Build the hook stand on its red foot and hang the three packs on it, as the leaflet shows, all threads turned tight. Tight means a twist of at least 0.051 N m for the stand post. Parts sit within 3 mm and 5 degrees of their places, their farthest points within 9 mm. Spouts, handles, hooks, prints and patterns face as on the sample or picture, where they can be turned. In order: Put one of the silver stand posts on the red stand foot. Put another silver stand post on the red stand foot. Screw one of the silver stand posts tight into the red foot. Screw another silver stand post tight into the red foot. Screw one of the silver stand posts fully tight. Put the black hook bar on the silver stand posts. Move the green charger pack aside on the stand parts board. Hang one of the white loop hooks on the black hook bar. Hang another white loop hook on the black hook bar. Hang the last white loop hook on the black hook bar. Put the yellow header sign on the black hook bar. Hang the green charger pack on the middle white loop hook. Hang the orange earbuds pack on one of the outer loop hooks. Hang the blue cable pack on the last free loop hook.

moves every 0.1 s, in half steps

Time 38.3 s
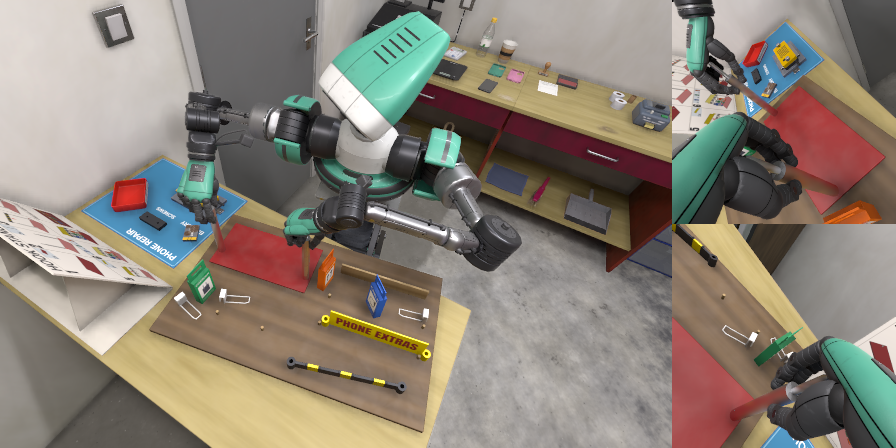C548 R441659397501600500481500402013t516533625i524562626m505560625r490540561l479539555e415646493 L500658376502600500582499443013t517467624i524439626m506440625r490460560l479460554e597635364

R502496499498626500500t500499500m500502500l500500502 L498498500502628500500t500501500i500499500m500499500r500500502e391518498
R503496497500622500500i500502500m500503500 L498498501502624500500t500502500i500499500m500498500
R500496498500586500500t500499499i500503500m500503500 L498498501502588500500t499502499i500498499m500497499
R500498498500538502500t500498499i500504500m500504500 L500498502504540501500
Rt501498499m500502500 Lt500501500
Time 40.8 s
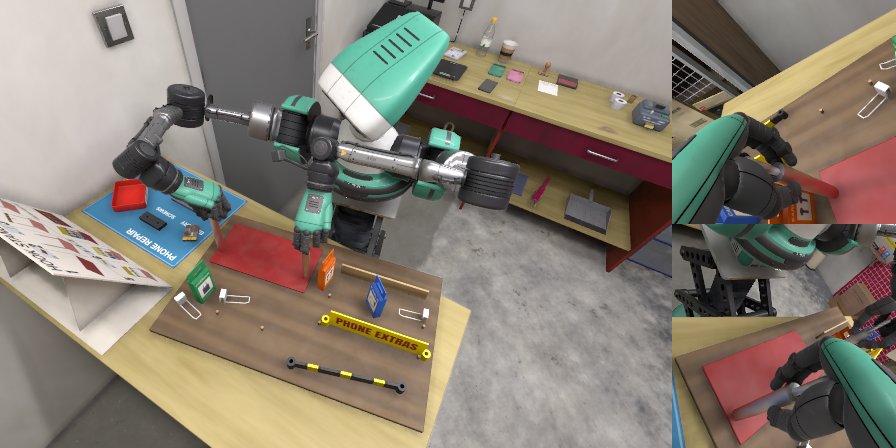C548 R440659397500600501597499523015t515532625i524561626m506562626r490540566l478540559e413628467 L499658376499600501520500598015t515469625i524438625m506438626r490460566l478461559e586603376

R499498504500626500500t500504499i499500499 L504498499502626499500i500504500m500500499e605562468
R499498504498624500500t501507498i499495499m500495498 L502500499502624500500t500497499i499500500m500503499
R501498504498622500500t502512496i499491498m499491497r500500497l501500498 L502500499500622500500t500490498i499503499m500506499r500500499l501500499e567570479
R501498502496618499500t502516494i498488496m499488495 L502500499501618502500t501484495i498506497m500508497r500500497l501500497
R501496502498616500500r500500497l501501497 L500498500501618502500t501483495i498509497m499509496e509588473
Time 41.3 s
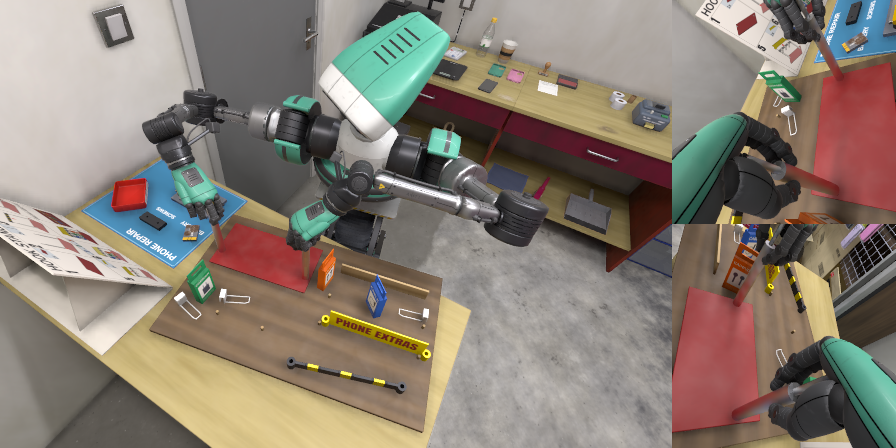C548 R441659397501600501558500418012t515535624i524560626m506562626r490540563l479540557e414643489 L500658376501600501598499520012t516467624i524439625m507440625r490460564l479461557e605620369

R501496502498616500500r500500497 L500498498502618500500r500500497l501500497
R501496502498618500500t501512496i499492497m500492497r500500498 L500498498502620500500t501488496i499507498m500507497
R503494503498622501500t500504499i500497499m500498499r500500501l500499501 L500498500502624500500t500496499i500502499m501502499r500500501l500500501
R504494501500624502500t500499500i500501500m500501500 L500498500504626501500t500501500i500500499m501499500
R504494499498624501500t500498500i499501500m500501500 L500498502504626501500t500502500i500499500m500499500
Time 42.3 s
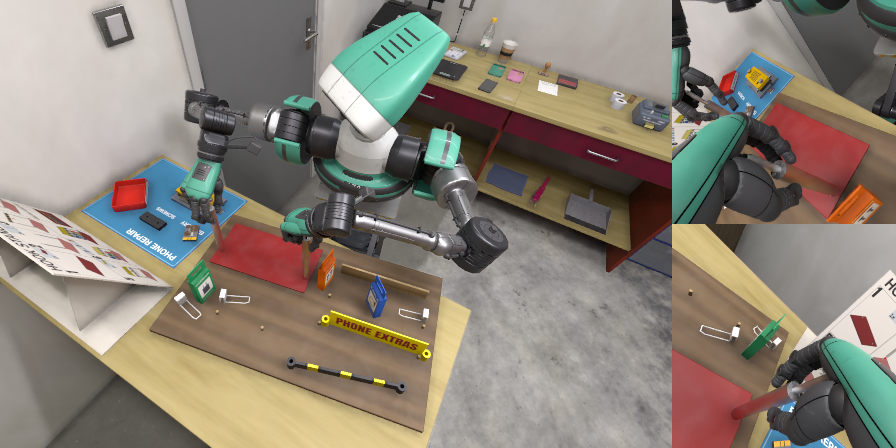C548 R442659398501600500475500403021t514530624i524565626m506567626r490540563l479539557e414644491 L500658376502600500578499438020t516470624i524435625m507436626r490460564l479461557e590637364

R496500501498378500500m500499500r500500502l500500502 L501498502500374502500t500501500e593458514
R494502499498378500500 L500500500500378502500r500500502l500500502
R496500499499380498500 L498498500500382502500
R497500497500384498500 L500500502498384501500
R497500497500384500500r500500501 L500500502498384501500e483426521
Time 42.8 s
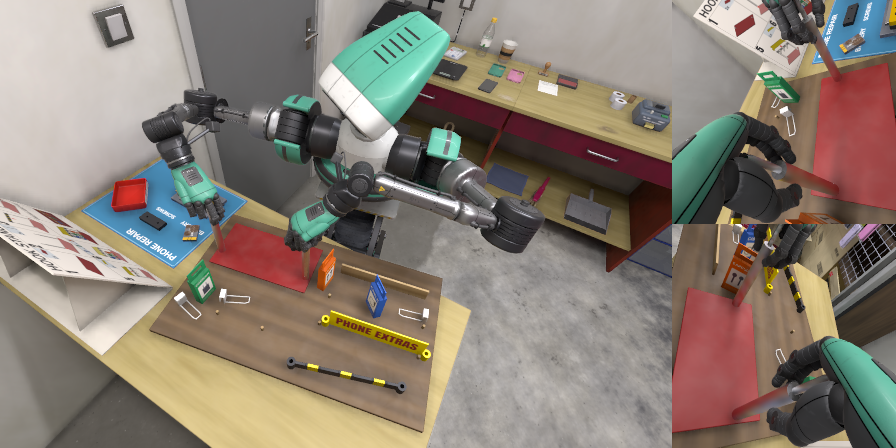C548 R441659397501600501572500431022t514529624i524566626m506566626r490540565l479539559e414643489 L500658376500600502593499537021t515471624i524435625m507434626r490460566l479461559e605624368

R499500498500382500500 L498498501498382501500
R500500498500380500500e496438415 L497498503498378501500
R501502496500378500500 L497500503498376500500e405428528
R499498496500376500500 L498500501498374500500
R503500495500376500500 L499498504498374500500e388444545
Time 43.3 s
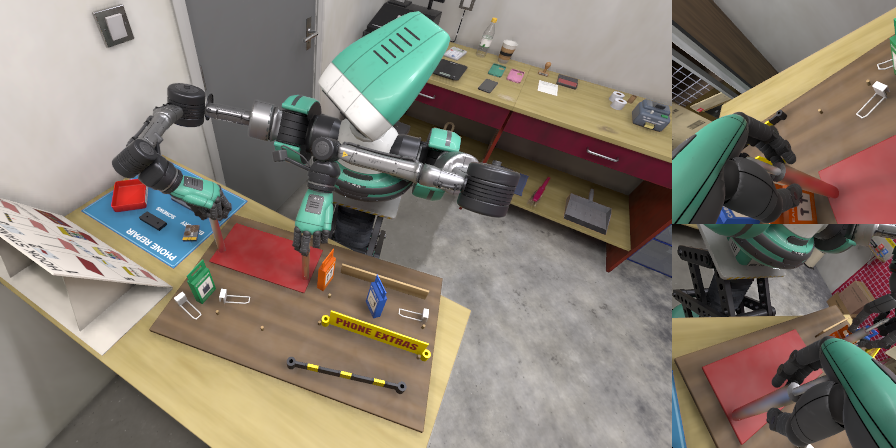C548 R440659397500600502595499532022t514529624i524566626m506566625r490540566l479539559e413628467 L499658376498600501510499599021t515471624i524435625m507434626r490460566l479461559e586606374

R503500497500406500500i500499499l500500501 L499500504498406500500e417452546
R502500499500454500500 L501498502499454498500
hold
L501500502
R500500500500500502500 L500500502500500500500
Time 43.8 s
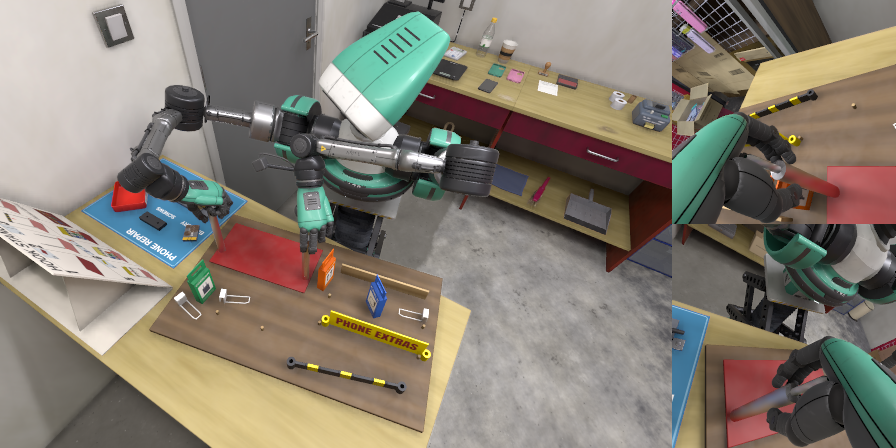C548 R441659396500600501580499560021t514529624i524565625m506566625r490540566l478539560e415625458 L500658376499600500479500598021t515471624i524435625m507434626r490460566l479461559e576600380

R500500500
R500498502500510500500t501503500i500498500m500496500 L500500500500512500500t500497500i500503500m499504499
R499498504500554500500t501504500i500496500m500495500 L500500498502554500500t500495500i500504500m499506499
R499500504500598500500t500504500m500495499e486526577 L502500499502598499500i500504500m500506500e588524470
R499500504500622500500t500504500i500496500m500499499 L502498499500620500500t499498500i500505500m500499500
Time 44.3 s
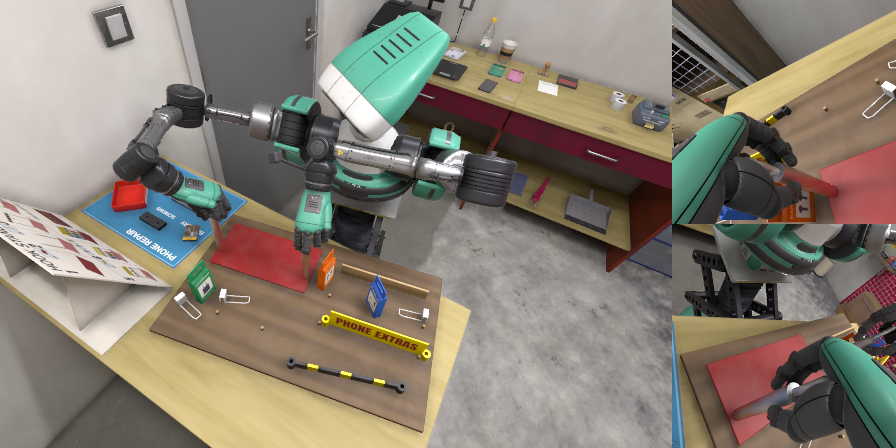C548 R440659397500600502598500518015t515532624i524562625m506562626r490540566l478539560e413628465 L499658376499600501525499597015t516469625i524439625m506439626r490460566l479461559e584602376

R499498504498626500500t500501500i499500500m500498499 L502498499500624500500t499501500i500504500e609556467
R499498504498624500500t501507498i499498499m500495498r500500499l501500499 L502498499502624500500t499498499i499500500m500503499
R499498504499622498500t502513496i499495498m500492497r500500497l501500497 L500498498502622500500t500490497i499502498m500506498r500500499l500500499
R501498504499620498500t502515494i499492497m500490496 L501498496501618502500t501484495i498506497m500509497r500500497l500500497e550572479
R501496504498616500500t502514495r500500497l501500497 L500498498501616502500t502482494i499508497m500508497l501500497e520574478
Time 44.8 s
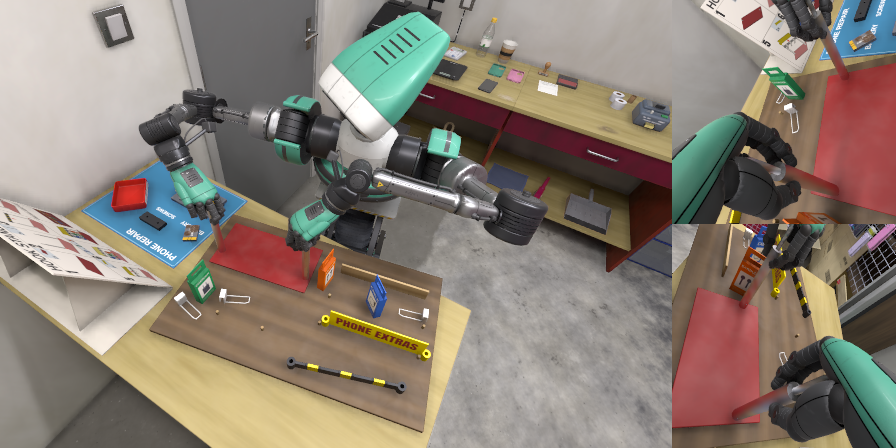C548 R441659397502600501562500422012t515535624i524561625m506563625r490540563l479539557e413642488 L500658376501600501597499525013t516467624i524440625m506440625r491460564l479461557e605619369

R503496503498616500500i498492497m499489496r500500497l500500498 L500498498501616502500r500500497e488588472
R504496501498618500500t502512496i498492498m499490496 L500498498502618500500t501485495l501500498
R504496501498622501500t501506498i499497499m500496498r500501500 L500496498504622501500t500493498i499503499m500503499l500500499
R504494501500624502500t499500500i501500500m501501500r500500502l500500501 L500496500504626501500t500501500i499500500m499500500r500500501l499500501
R504494499500626500500t499499500i501501500m501502500 L500498500502626500500t500502500i499499500m500499500e398522496
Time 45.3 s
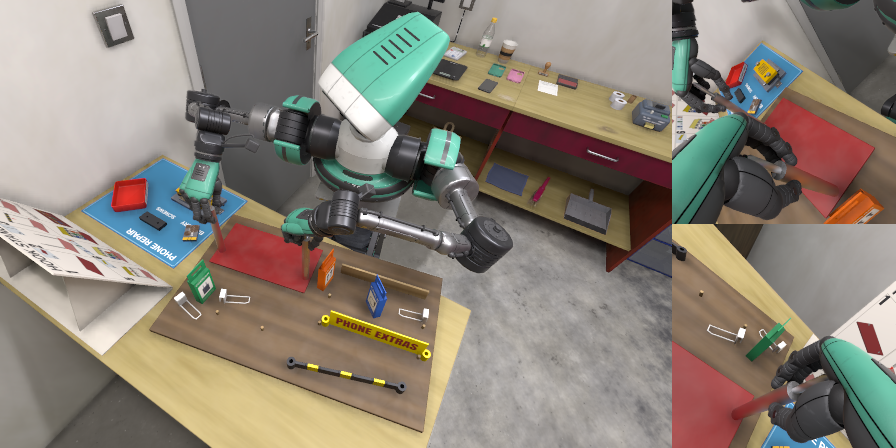C548 R442659397501600500462500408015t515534624i524563625m506564626r490540562l479540556e414645492 L500658375501600500569499427015t517468624i524438625m506439625r491460562l479461556e593636364

R505496497498624500500t500498500i500501500m500501500e489424419 L500498502502624500500t499502500i500499500m500499500l500500501
R502496499498556501500t500498500i500501500m500501500 L500498502502556500500t499502500i500499500m500498500
R500496502499460504500 L500498502502460500500m500499499
R499500506501396502500 L504498501499394498500t500501500
R497498505500376502500i500499500 L503496503499376498500i500500499e606476503
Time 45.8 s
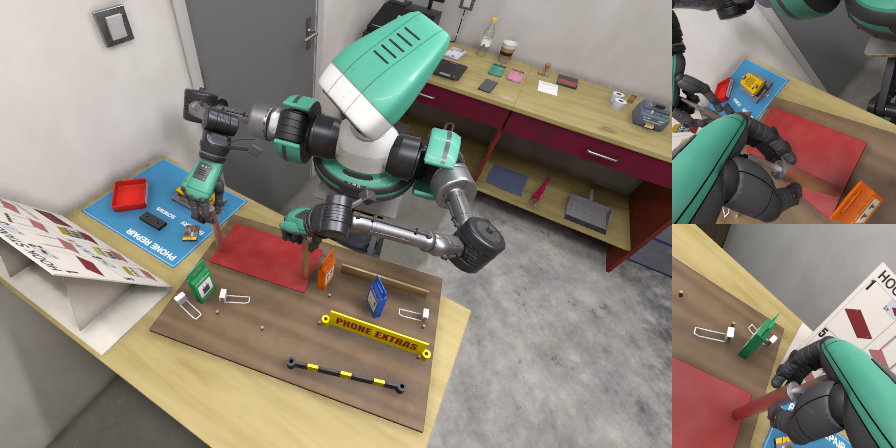C548 R442659398501600500469500405018t515532624i525564625m506566626r490540563l479540557e414642490 L500658375502600500574499433019t516470624i524437625m506437625r491460563l479461557e589637364

R495500503500376500500t500499500i499500500l501500501 L501498502500374500500
R494500501498378500500m500499499e505514505 L500500500500376502500
R496500499498382500500 L498500500500380502500
R496500499498384500500i500499499 L500498502500384502500
R496500499500384500500 L499498504500384502500e495426521
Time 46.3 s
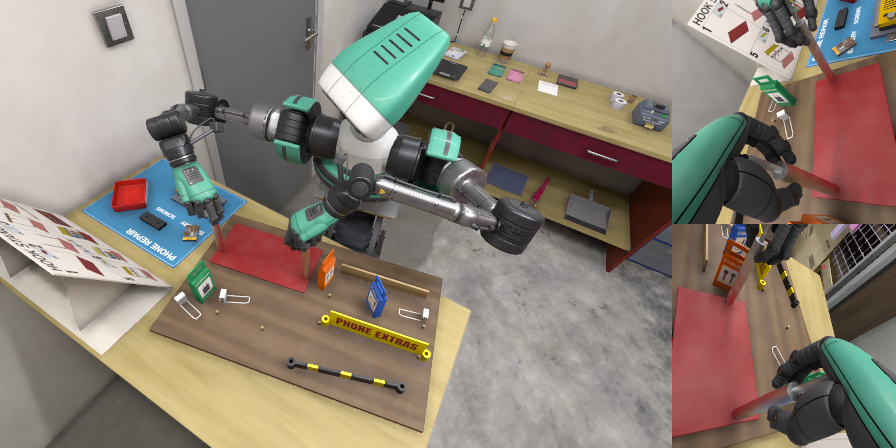C548 R441659398501600500568500426019t515531624i524564625m506566625r490540563l479539557e414644491 L500658376500600501595499532019t516470624i524436625m506437625r491460563l479461557e605624367

R499500498500382500500 L500498502500382502500m500499500r500500502l500500501
R499500496500380500500e493436416 L498498501498380500500t499501500i500499501m500498501l500500502
R499500496500378500500 L498500501498376500500
R501500496500376500500t500499500r500500501e507440401 L498500501498374500500r499500501
R503502497502374500500l500500501 L499500504500374500500l500500501e386452536
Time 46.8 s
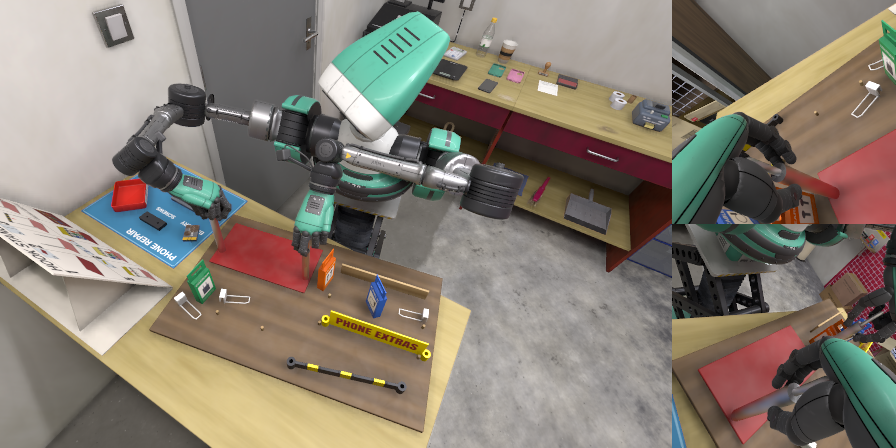C548 R440659397501600501597499526019t515531624i524564624m506565625r491540564l479539557e413629469 L499658376498600501517500599021t515471624i524435625m506435625r490460565l478461559e588607373

R503500497500412500500t500503501i500498501m500496500r500500503l500500502 L499498504500412498500t500496500i500505500m500505500e419460536
R500500500500504502500m500495500 L500498502500502498500
R499498504500584502500t500504500i500497500m500495500e487526569 L501498502500582498500t500496500i500506500m500506500e571518480
R501498506500620502500t500506500i500501500m499500500 L504500501500620498500t500501500i500506500m500501500
R501498506500626500500t501504499i499498500m500498499 L504498501500626500500i500506500e604558470
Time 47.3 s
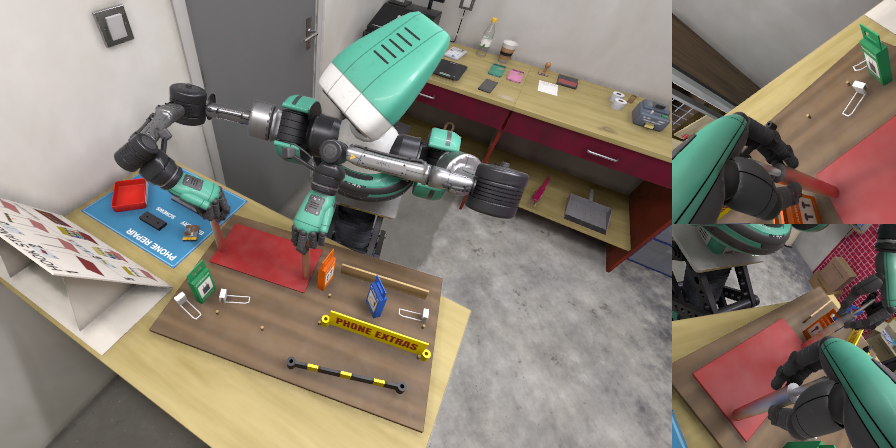C548 R440659397500600502600500503015t514533625i524562625m506563626r491540566l479539559e413630471 L499658376499600501539499592015t516470625i524441626m507439626r490460566l478461559e591606374

R499498504498626500500t502510497i499495499m500495498r500501498l500500499 L502500499502624500500t500497499i499502499m500504498
R501498502498622500500t503516494i499491497m500490496r500500497l500500497 L502500499502622500500t500489497i498504498m499506497r500499499l501500499
R503498503496620499500t502516494i499491497m499489496 L504500499502620500500t501483495i498506497m499508497r500500497l501500497e543576477
R503496503496618499500i498491497m499489495r500500497l501500497e515554559 L502498499501618502500t501482495i498509497m499508497e511580478
R503496503496618499500r500500497 L500498498501618502500i498510496r500500497l501500497
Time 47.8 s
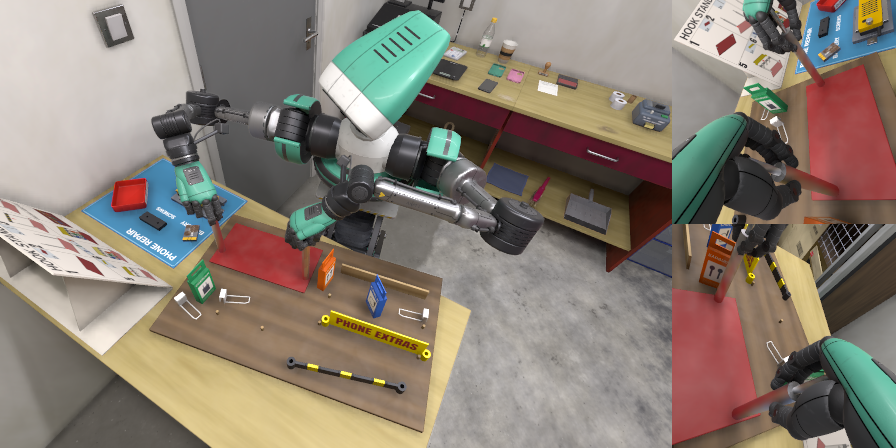C548 R441659398501600501542500409011t515536624i524562625m506563626r491540562l479540556e414645492 L500658376501600501600499501012t516468624i524441626m506441625r490460563l479461557e605625367

R504496501498620500500t502512496i498493498m500492497l500500498 L501498496501620502500t500487496i498508497m500507497
R504494499498624500500t501505499i500497499m500497499r500500501l500500501 L500498498502624500500t500495499i499503499m500502499r500499500l500500501
R504494499498626500500t500499500i501500500m500501500 L500498498502626500500t500501500i500499500m500499500r500500502
R505494497498626501500i500501500m500501500r500500502 L500498500504628501500t500502500m500499500
R505494497498620501500t500498500i500501500m500501500e487422419 L500500500504622501500t499502500i500499500m500499500e391508507
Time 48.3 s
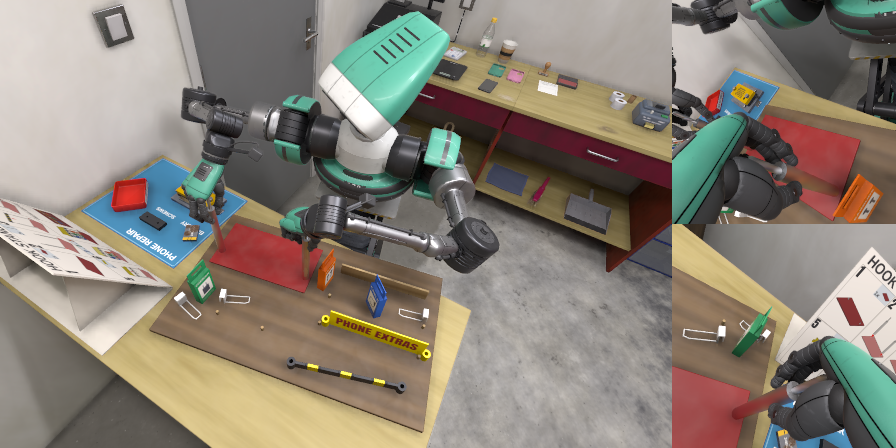C548 R442659397501600500439501421015t515534624i525564626m506565626r491540563l479540556e413641488 L500658376501600500548499412015t517469624i524439626m506438626r490460564l479461557e586638364

R503496497497582503500t500498500i500502500m500502500 L500500502504584501500t499503500i500499500m500498500
R500496498497536503500t500497500i500503500m500503500 L500498502502536500500t500503500i500498500m500497500
R502498500i500501500m500501500 Lt500501500i500498500
Rt500498500m500499500 Li500497500m500498500
R502498500500494500500t500498500r500500502l500500502 L500500500500494500500r500500501l500500501
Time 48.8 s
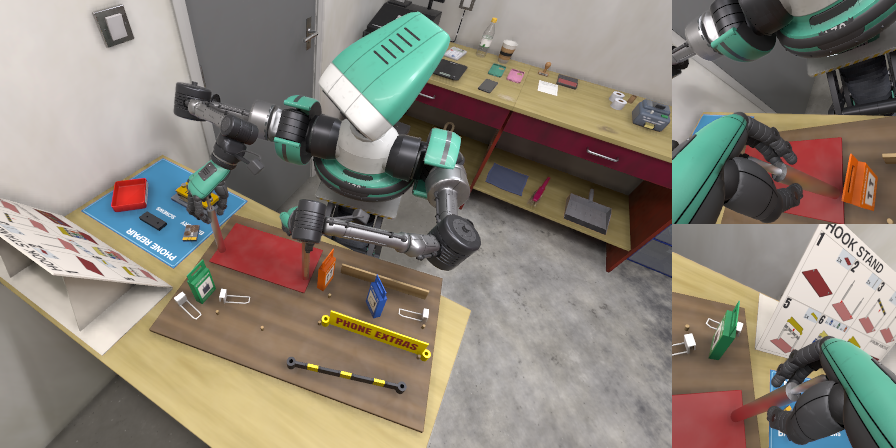C548 R442659397500600498421499439020t515531624i525565626m506566626r491540563l479540557e413633480 L500658376501600500524500403021t516471624i525435626m506435626r490460564l479461557e576637365

R500500502500454498500t500498500i499500500m501499499 L500500500500456500500t499500500i499498499r500500502l500500502
R497500503502408499500r499500502 L500500500499408498500i499500499
R495500505500382500500l500500501 L504498501499380498500e608488495
R495500505498376501500 L504496501500374500500
R495500503498376500500 L502498500500376502500
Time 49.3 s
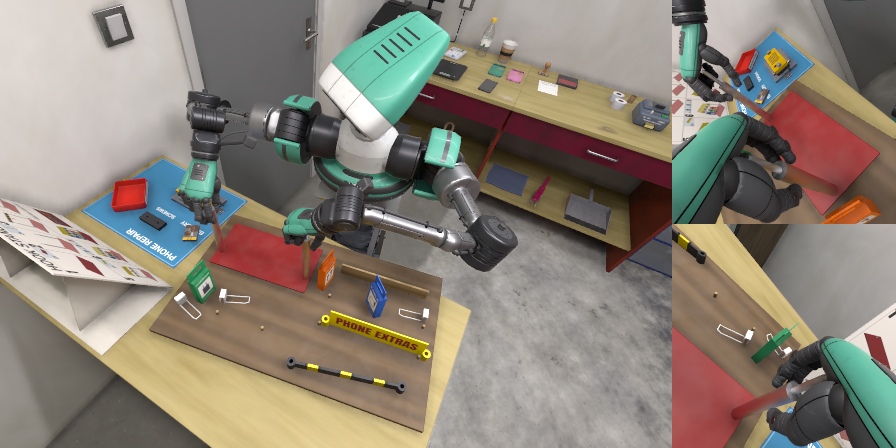C548 R442659398501600500484501401022t515529624i524565626m507566625r490540565l479539559e415646493 L500658376502600500584498445021t515471624i524435625m506435626r490460566l478461559e595635364

R494500499498378500500m500499500 L500500500500378502500e572450517
R495500497498382500500 L498498500500382502500
R496500499498384500500 L500498502498384501500
R498500500500384500500 L499498504498384501500
R499500498500384500500 L499498504498382501500e458426519
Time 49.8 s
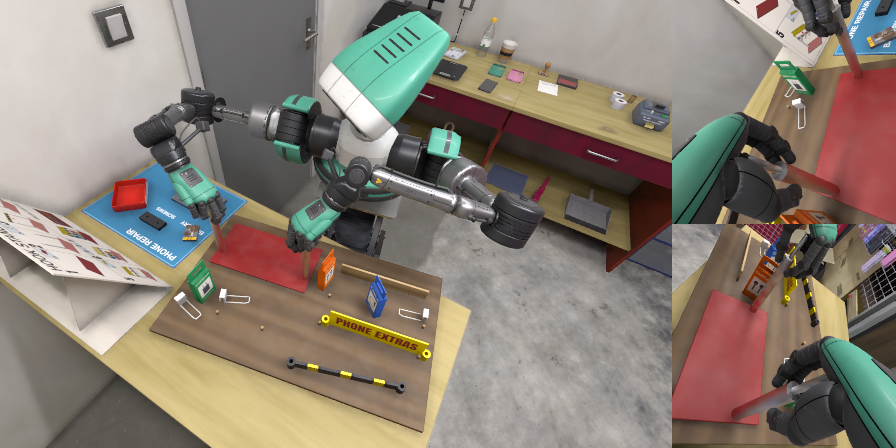C548 R440659397501600501584500446022t515529624i524566626m506565625r490540566l479539559e413641487 L500658376500600501584499554021t515471624i524435625m506435626r490460566l478461559e604621368

R501500496500380500500e496434415 L498500501500378500500
R501500496500378500500 L498500501500376500500
R500498498500376500500 L498498501498374500500e392440531
R502502499502374500500 L499500504499374498500e387444543
R503500497500400500500 L500500502499400498500e413448547
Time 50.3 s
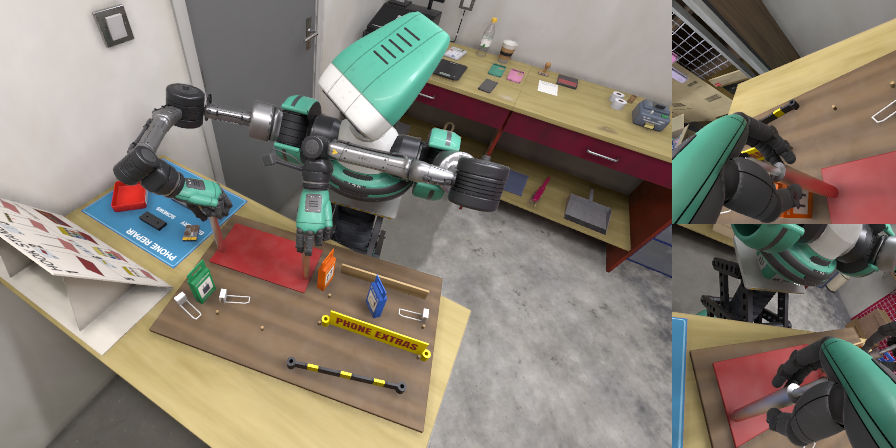C548 R440659397500600502587499549021t515529624i524566626m506565625r490540566l479539559e414626463 L499658376498600501492499600021t515471624i524435625m506435626r490460566l478461559e581604375

R500500498500448500500 L500498502499448498500
L501498502
hold
L501500502500500500500
Rr500501501
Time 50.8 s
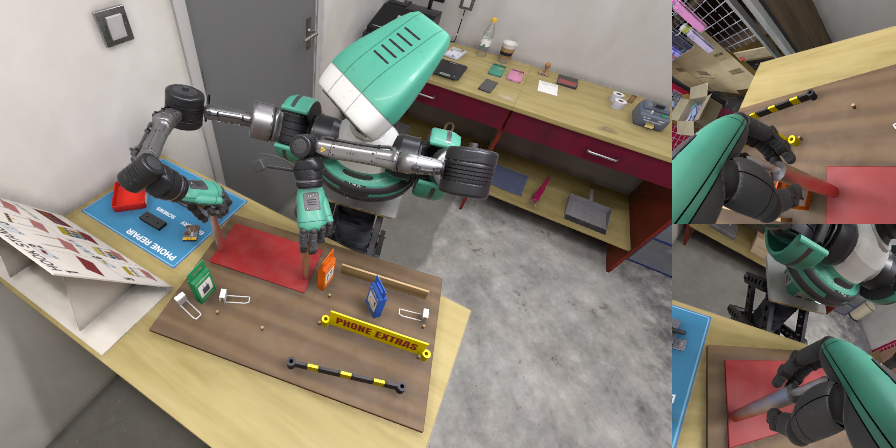C548 R440659397500600502580499560021t515529624i524566626m506565625r490540566l479539559e415624458 L499658376498600500478500598021t515471624i524435625m506435626r490460566l478461559e575601379

hold
R502498500
R502498500500506500500t500503500i500496500m500497500 L500498500500506500500t500498500i500502500m501504499
R502498500500534500500t500505500i500494500m500495500 L500498498500534500500t500495500i500505500m501506499
R500500502500566500500i500494500m500495500 L502500499500566500500
R500500502498584500500t500505500i500493500m500499500e488524567 L502498499500584500500t500498500i500505500m500499500e576522475
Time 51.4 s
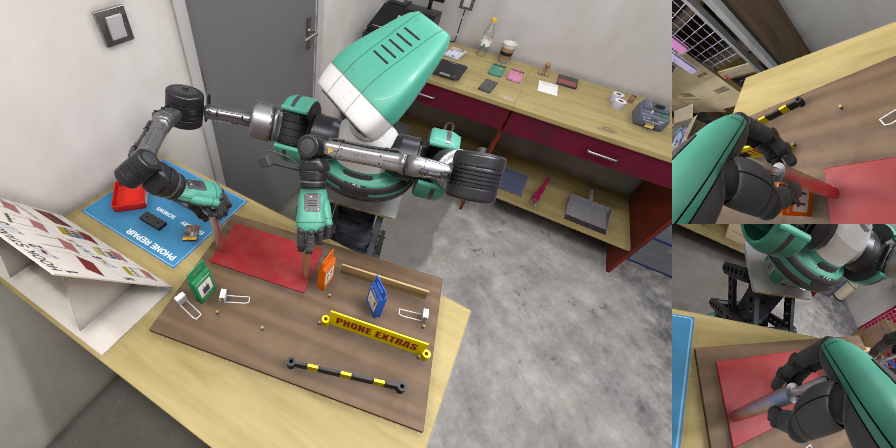C548 R441659397500600502592499540015t514532625i524561626m507562626r490540566l479540559e414626462 L499658376499600500502500600015t515469625i524439625m507439625r490460566l478461559e581602377

R500498502498588500500t501505498i499496498m500497498r500500499 L502500499500588500500t500501500i500505500
R500500502500588500500t502512496i499494497m499494497r500500497l500500498 L502498499500588500500t499498500i500501500m500501500
R500500502500588500500t503517493i498492496m499491496 L503500497502586500500t500490498i499503499m499505499r500499499l501500499e577544479
R500498502498588500500t503516495m499492497r500500497l501500497 L503500497502586500500t501484495i499505497m499508497r500500497l501500497
R500496502498588500500i498491497m500492497r500500497 L502500499502588500500t501481494i498508497m499508497
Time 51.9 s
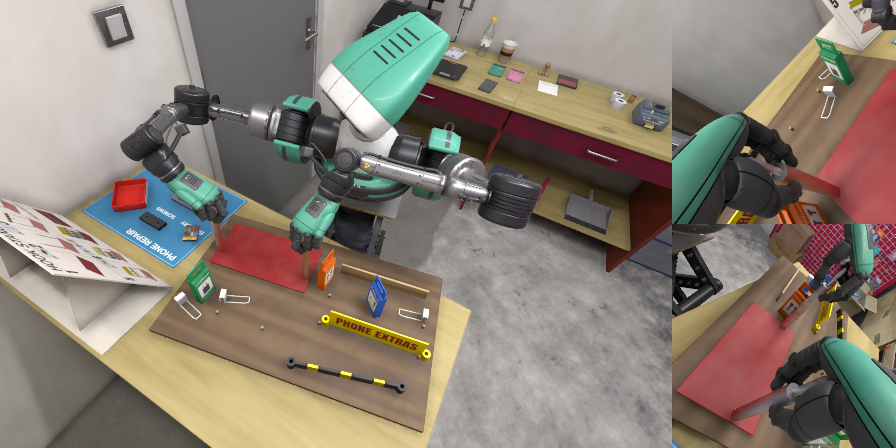C548 R441659397501600501593500463012t514534624i524560625m506561625r490540563l479540557e412636481 L500658376500600501571500570013t516468625i524440626m506440625r490460564l479461558e600612371

R500496502500588500500r500500497l501501498 L501498496502588500500r500500497l501500497
R500496502500586500500r500500497l500500498 L501498496502588500500t500483494i498510497m500508497r500500497l501499498e528552486
R501496502498586500500 L501498496502588500500m500507497l501499498
R501496502498588500500r500501497l500500498 L500498498502588500500r500500497l500500498
R501496502500588500500e508522518 L500498498501588502500
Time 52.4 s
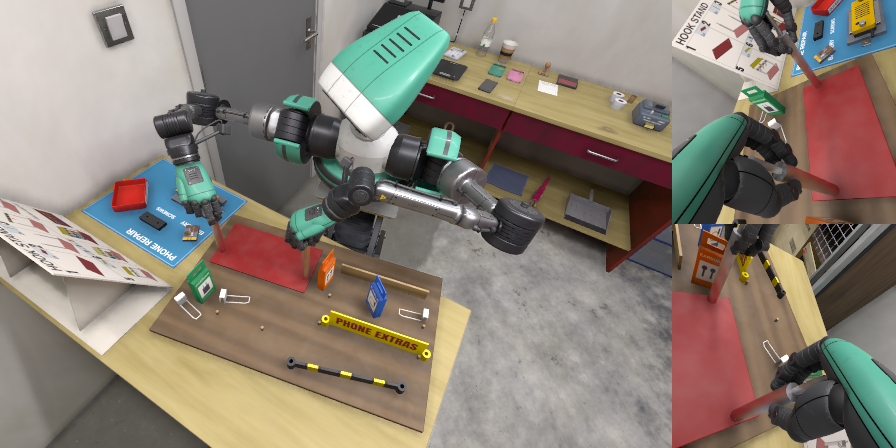C548 R441659397502600500540499409012t515534624i524561626m506561625r490540559l479540554e415646493 L500658376501600501600499499012t517467624i524440626m506441625r490460560l479460554e605626367

R502496500500588500500 L500498498501588502500t499483494r500499497l500500498e461540484
R502496500500586500500r500501498l500501498 L500498500502588500500
R502494500500586500500 L500498500502588500500
R504494501500588500500 L500498500502588500500r500499499l500499499
R504494501500588500500r499501499l500501499 L500498500500588498500e422512498
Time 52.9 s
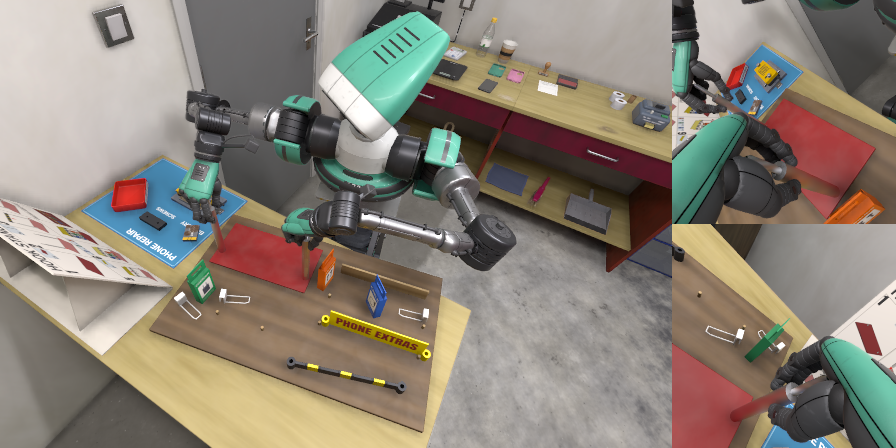C548 R441659397501600499464500407012t515534624i524561626m506561625r490542557l478541551e414644491 L500658376500600500571500429012t516466624i524440626m506440625r490459557l479460552e592635364

R504494501500588500500 L500498502500588498500
R504494499500582500500e493438437 L500496502500584498500m500508497r499499499l500499499
R502494499500552500500 L501496502502554500500
R502494500500522500500 L501498502500522500500
R501494502500504500500 L501498502500504498500
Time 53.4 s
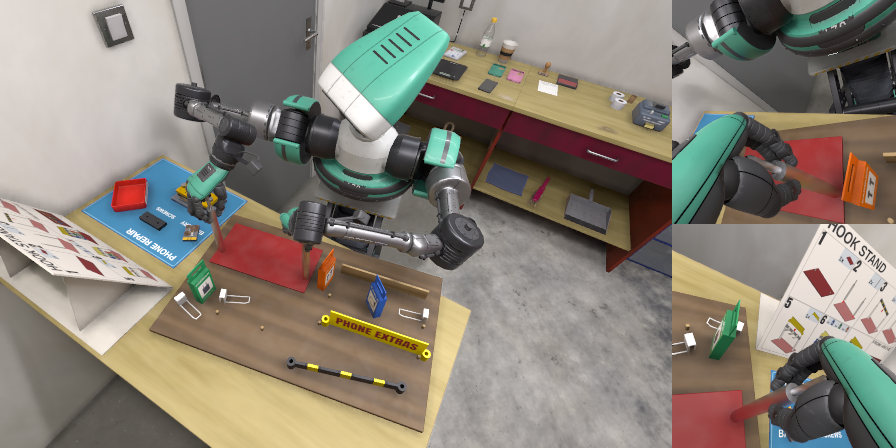C548 R441659397500600499421499439012t515534624i524560626m506561625r489542556l478542551e413633480 L500658375501600500523500403012t516467624i524440626m506440625r490458556l478458551e577636365

Lt498489497i499508498m500505498r500499500
hold
hold
Li498507497
R501498502
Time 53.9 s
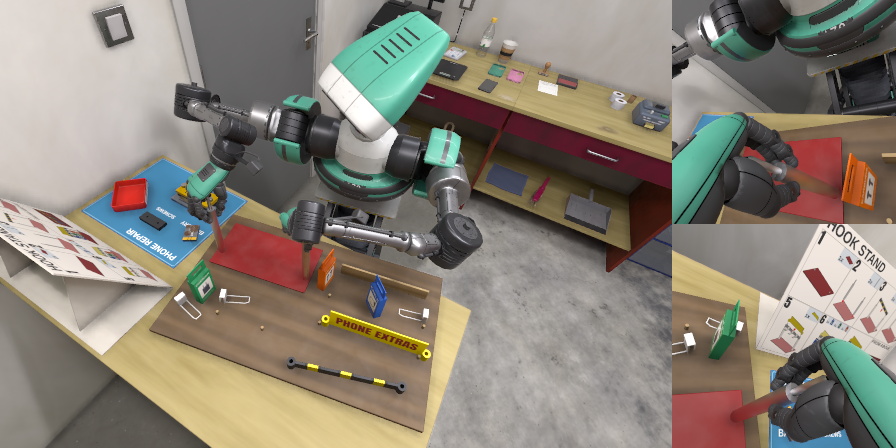C548 R441659397500600499421499439012t515534624i524560626m506561625r489542556l478542551e413634480 L500658375502600500523500403012t514468625i524441626m506440625r490457556l478458551e577636365

Lt501487496
hold
hold
R501498502
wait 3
Rt501511497i499493498m500494498 Lt501491497i499505498m500504498
Rt500503499i500498499m500498499 Lt500498500i500501500m500501500
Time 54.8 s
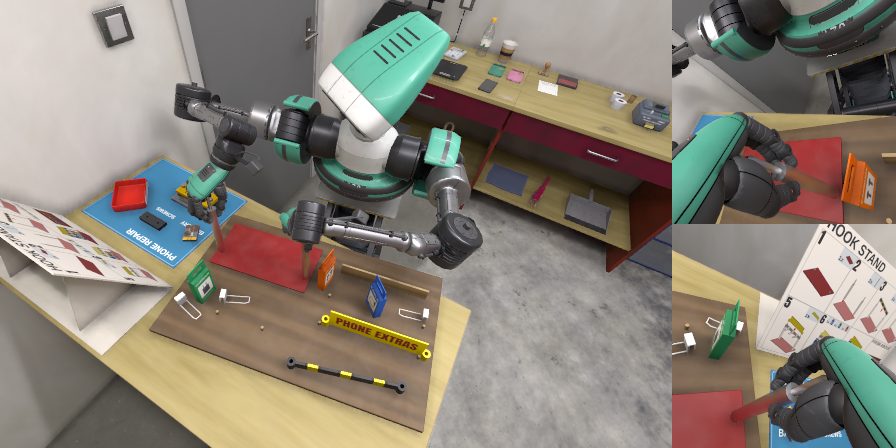C548 R441659397500600499421499439012t515534624i524560626m506561625r489542556l478542551e413634480 L500658375502600500523500403012t515467625i524440625m506440625r490457556l478458551e577636365

Rt500499500i500501500m500501500 Lt500501500i500499500m500499500
Rt500499500i500501500m500501500 Lt500501500i500499500m500499500
Rt500498500i499502500m500502500 Lt500502500i500498500m500498500
R500500500t500497500i499502500m500502500 Lt500502500i500498500m500497500
Rt500497500i499502500m500503500 Lt500503500i500497500m500496500
Ri500502500 Li500497500m500498500r500501502l500501501
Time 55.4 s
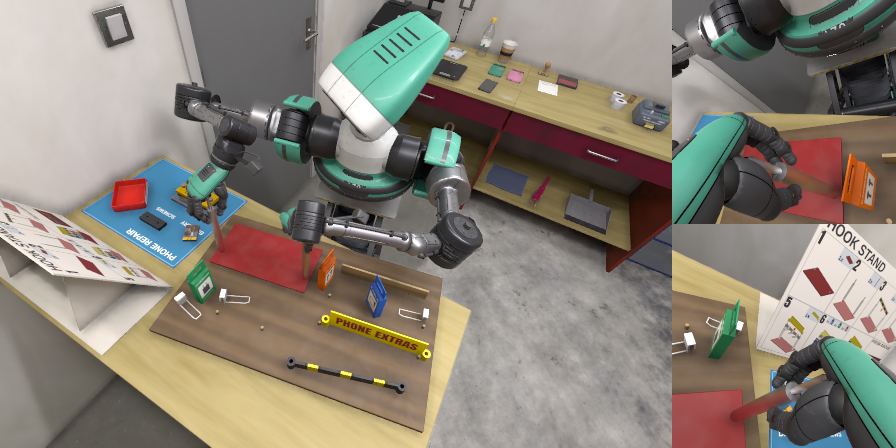C548 R441659397500600499421499439020t515530624i523565626m506565626r489542556l478542551e413634480 L500658376502600500523500403021t514472625i524436626m506435625r490457556l478458551e577636365

Rm500500499r500499502l500499501 Lt500501500r500501504l501503503
Rm500499500r500499504l500498504 Ll501502505
R500498500500490500500t500499500l501497504 L500498500500488500500r500501506
R500496502500446500500r500499506l501499505 L500498500498446500500l500500502
R500496502502402500500i500499500 L502498499498402500500r500501504l500500502e593496491
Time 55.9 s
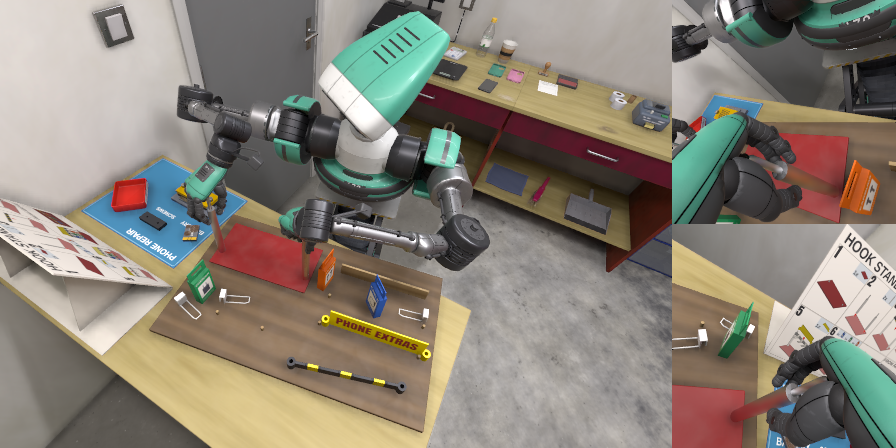C548 R441659397501600499438500421022t515529624i524566626m506565626r490541562l478539556e413637484 L500658375502600500546499411022t514472625i524435626m506435625r490459563l478461556e580636364

R499496504500380500500r500499505l500500503 L502498500500378500500r500500502
R497496503498376500500r500500502 L502498500500374502500r500500502l500500502e609472508
R496500501498378500500r500500502l500500502 L502500500500378502500
R496500499498382500500l501500501 L500498500500382502500l501500502
R499500498500386500500l501500501 L500498500500386502500e540438522
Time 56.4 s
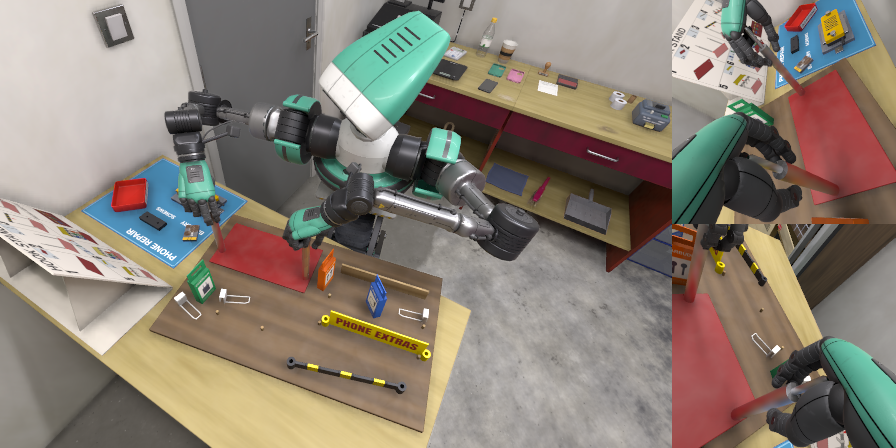C548 R441659397501600500539500408022t514529624i524565626m506565626r490540566l478539559e415646493 L500658376501600501600499498022t514472625i524435626m506435625r490459566l479461559e604628366

R499500498500386500500 L500498500500386502500
R499500498500384500500 L500500502500384500500
R499502498500382500500 L500500502498382500500e453422524
R499500498500380500500e496440415 L498498501498378500500
R500500498500378500500 L498498501498376500500
